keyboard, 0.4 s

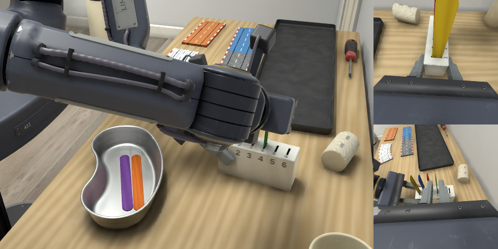R 118 338 566, 36 50 79, 91 0 -42, 12. L 79 453 621, 75 56 -35, -42 0 -91, 44. Camera 494, 0 54 84, 100 0 0

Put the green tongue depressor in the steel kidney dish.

R> d8 f11 w16 L> x10
